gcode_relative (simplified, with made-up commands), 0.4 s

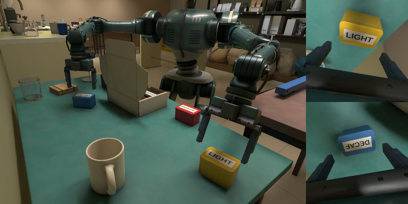R 519 -347 104, 7 2 -100, -29 96 0, 110. L 704 293 97, 38 -13 -91, 32 95 0, 110. Base. Camera 1144 300 397, -83 -38 -40, -42 91 2

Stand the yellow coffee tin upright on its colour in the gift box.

T2 G91 G1 X-3.6 Y3.2 Z-30.4
